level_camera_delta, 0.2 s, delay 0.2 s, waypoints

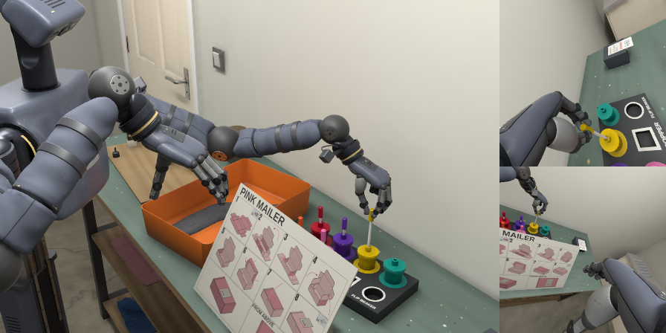R -116 462 834, 0 100 0, 100 0 -1, 96, tips 15 -12 123, 21 106 124, 4 106 125, -13 107 122, -28 104 102. L 289 701 1159, 4 100 -3, -88 5 47, 4, tips 15 -36 124, 23 -55 126, 6 -55 125, -10 -43 56, -22 -42 51. Base. Camera 1783, -1 44 90, 100 2 0

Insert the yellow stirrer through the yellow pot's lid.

R500500500500500500500 L500546501502499499497t501489497i499506498m500504498r500500500l501500500 B500500500
